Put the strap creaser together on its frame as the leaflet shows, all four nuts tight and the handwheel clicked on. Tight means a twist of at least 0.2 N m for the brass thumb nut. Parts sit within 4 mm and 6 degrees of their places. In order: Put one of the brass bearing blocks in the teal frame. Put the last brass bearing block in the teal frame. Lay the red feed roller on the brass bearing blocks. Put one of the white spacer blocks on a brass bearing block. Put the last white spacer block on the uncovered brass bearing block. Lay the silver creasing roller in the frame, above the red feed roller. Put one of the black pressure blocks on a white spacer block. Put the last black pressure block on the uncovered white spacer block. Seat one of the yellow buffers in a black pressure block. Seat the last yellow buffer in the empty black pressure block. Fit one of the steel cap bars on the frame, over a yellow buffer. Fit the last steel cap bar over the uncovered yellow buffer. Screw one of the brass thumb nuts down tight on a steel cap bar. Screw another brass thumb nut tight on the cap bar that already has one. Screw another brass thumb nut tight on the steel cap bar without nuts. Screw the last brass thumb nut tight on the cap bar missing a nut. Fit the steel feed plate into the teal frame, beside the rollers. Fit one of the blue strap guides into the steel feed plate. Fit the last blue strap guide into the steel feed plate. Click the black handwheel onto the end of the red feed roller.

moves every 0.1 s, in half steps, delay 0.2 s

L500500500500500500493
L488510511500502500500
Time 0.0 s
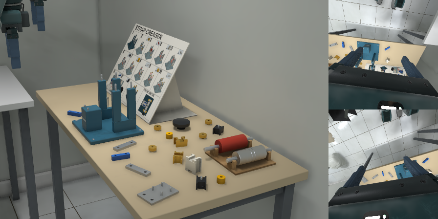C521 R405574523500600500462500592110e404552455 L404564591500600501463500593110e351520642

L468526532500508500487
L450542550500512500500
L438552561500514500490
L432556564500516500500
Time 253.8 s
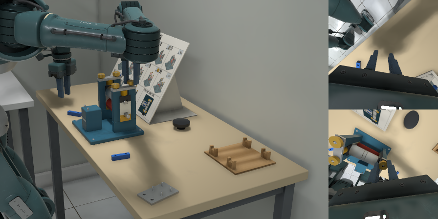C521 R474605579501600500586499448022e486557504 L409636641500600500538500592030e363558696

R499500496500612500500
R497500497500612500500
R498500498500614500500
R498500498500616500500e500496502
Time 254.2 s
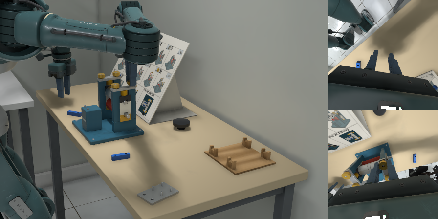C521 R474605579500600500520499402022e486557504 L409636641500600500538500592030e363557696

R498502498500614500500
R498502498502606500500
R498500498500566500500
R498500498500524500500
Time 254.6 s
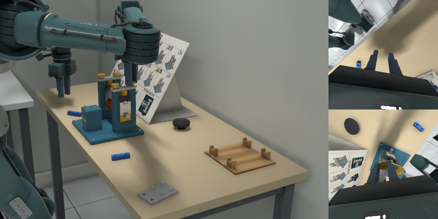C521 R474605578500600499441500420022e486557504 L409636641500600500538500592030e363557696

hold
hold
R498500498500452500514
R498500498500402500510
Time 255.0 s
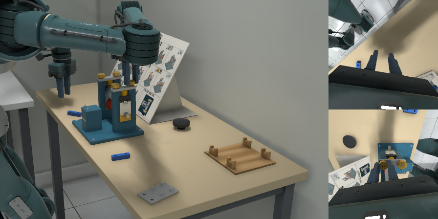C521 R474605578500600499426500433022e486558505 L409636641500600500538500592030e363557696

R500500500498380500500
R502500500498378500500
R500500500500378500500
R500500500500380500500
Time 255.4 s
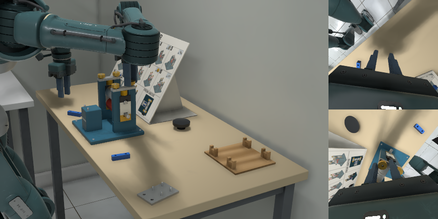C521 R474605578500600499484499401032e486557505 L409636641500600500538500592030e363557696

R500500500500382500500e500488502
R500500502498382500500
R500500500498380500500
R500500500498378500500
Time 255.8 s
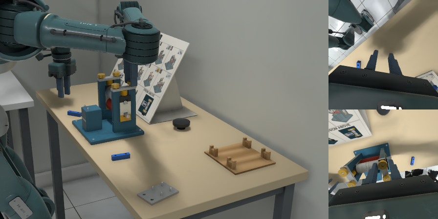C521 R474605578501600499566499424032e486556504 L409636641500600500538500592030e363558696

R500500500500380500500
R500500500500380502500
R500500500498378502500
R500500500498380500500
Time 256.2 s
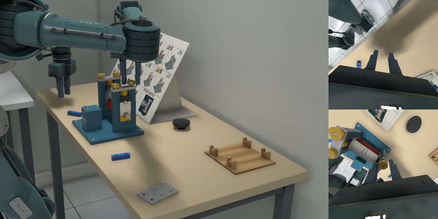C521 R474605578501600499600499503032e486556504 L409636641500600500538500592030e363558696

R500500500500382500500
R500500500500380500500e500490500
R500500500498378500500
R500500500498380500500
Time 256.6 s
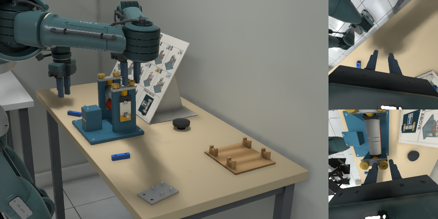C521 R474605578501600499561500579032e486555504 L409636641500600500538500592030e363557696

R500500500500382502500
R500500500500382502500
R500500500498380500500
R500500500498378500500
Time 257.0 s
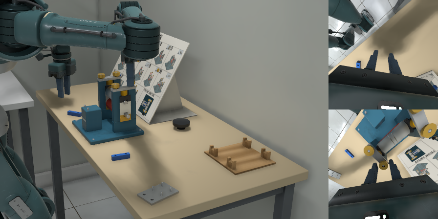C521 R474605578500600500478500598032e486555504 L409636641500600500538500592030e363557696

R500500500500380500500
R500500500500396500481
R500500500500476500500e500492502
R500500500500566500500
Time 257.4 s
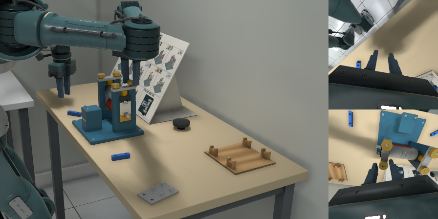C521 R474605578500600499416501555032e486555504 L409636641500600500538500592030e363557696

R500500500500612500500
R500500500500622500500
R500500500502622498500
R502500500502620498500
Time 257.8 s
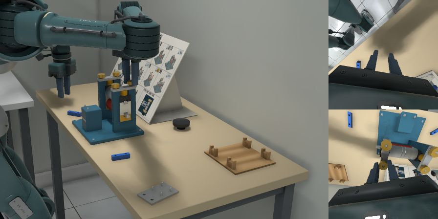C521 R474605578500600499440501580024e487555504 L409636641500600500538500592030e363558696

R502500498502620500500
R502500498502620500500e499498496
R502500498502622500500
R502500498502620498500
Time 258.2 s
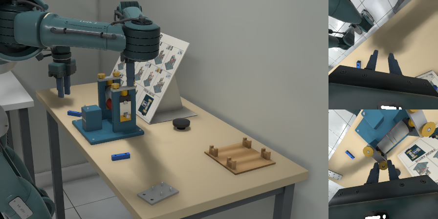C521 R474605579500600499513501599024e486555505 L409636641500600500538500592030e363558696

R502500498502620498500
R502500498502622498500
R501500496500620498500
R499500496500622498500e500500500
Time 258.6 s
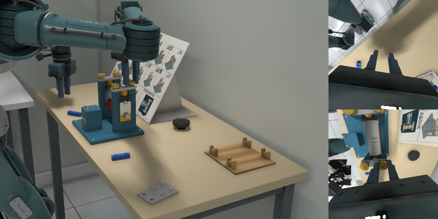C521 R474605579500600499590500543024e486556505 L409636641500600500538500592030e363557696

R499500496500622498500
R499500496500620498500
R499500496500620498500
R499500496500622498500e500500500
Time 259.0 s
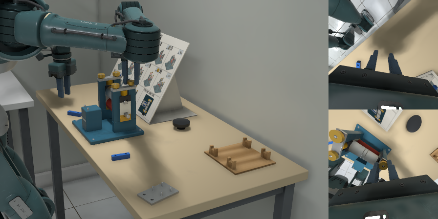C521 R474605579500600499590500457024e486557505 L409636641500600500538500592030e363557696

R497500497500620498500
R497500497500620498500
R497500497500620500500
R497500497500620500500e500500500
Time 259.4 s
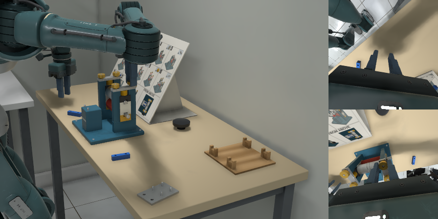C521 R475605579501600500535499406024e486557504 L409637641500600500538500592030e363557696

R498500498500620500500
R498500498502612500500
R498500498502572500500
R498500498500526500500
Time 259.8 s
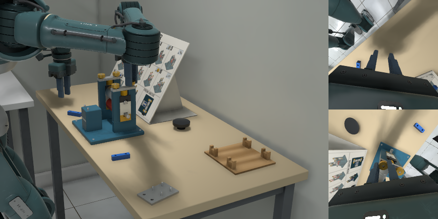C521 R475605578501600499450499414024e486558505 L409636641500600500538500592030e363558696

hold
hold
R498500498500450500514
R498500498500402500508
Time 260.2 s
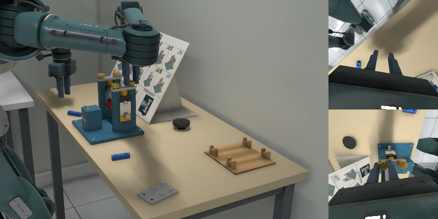C521 R474605578500600499425500434024e486558505 L409636641500600500538500592030e363558696

R500500500500380500500
R500500500498378500500e502490498
R500500500498380500500
R500500500500380500500
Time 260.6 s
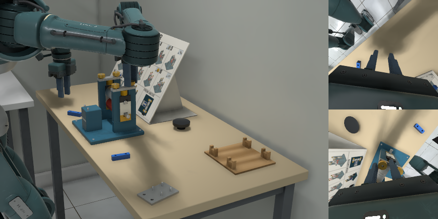C521 R474605578501600499483500402032e486557504 L409636641500600500538500592030e363558696

R500500500500378502500
R500500500498378500500
R500500502498378500500
R500500502500380500500
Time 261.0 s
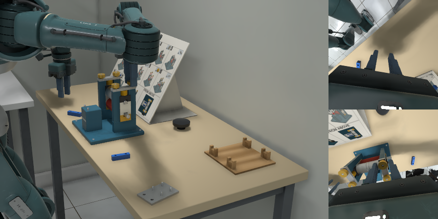C521 R474605578500600499565499424032e486557504 L409636641500600500538500592030e363558696

R500500500500380502500
R500500498500380500500e500490498
R500500500498378500500
R500500500498378500500
